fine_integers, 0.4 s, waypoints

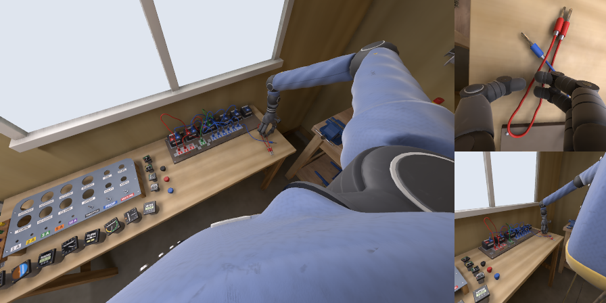R 648 -576 18, -29 13 -95, -13 98 17, 13, tips 0 -19 159, 15 16 160, -15 17 160. Base. Head -24 57. Camera 122 -38 870, 50 -22 -84, -40 -92 0
64760,-57594,1767,2217,-28358,-2211,1319,0,-1905,15910,1517,1622,16010,-1517,1707,16011,0,0,0,-4109,9875

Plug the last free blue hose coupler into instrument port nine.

65592,-57480,1891,-3391,-30932,-403,1615,0,-1955,15862,1517,1806,16024,-1517,1872,16002,3,0,-3,-4091,9870
